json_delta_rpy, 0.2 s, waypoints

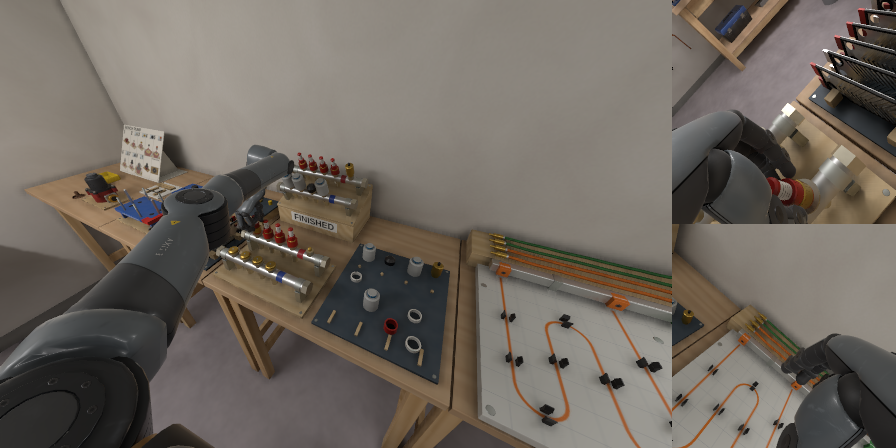R 401 -365 403, -1 0 -100, 100 0 -1, 96, tips 17 -13 122, 29 106 123, 6 107 125, -18 107 121. L 613 527 132, 19 -6 -98, 94 -29 20, 27, tips 17 -25 124, 25 -68 124, 6 -69 124, -13 -40 67. Base. Head 22 36. Camera 131 33 577, 75 30 -58, 37 -93 0

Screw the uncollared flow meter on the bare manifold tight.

{"right": {"position": {"x": 0.0, "y": -0.1, "z": -0.3}, "rotation": {"roll": 0.1, "pitch": -0.3, "yaw": -0.1}}, "left": {"position": {"x": -0.6, "y": 0.9, "z": -0.8}, "rotation": {"roll": 0.0, "pitch": 0.0, "yaw": -0.1}, "grip": 0.17, "thumb": {"thumb_x": -1.0, "thumb_y": -3.1, "thumb_z": 0.1}, "index": {"index_x": -0.2, "index_y": 6.1, "index_z": 1.0}, "middle": {"middle_x": 0.0, "middle_y": 8.0, "middle_z": 0.1}, "ring": {"ring_x": -0.2, "ring_y": 0.1, "ring_z": -0.7}}}
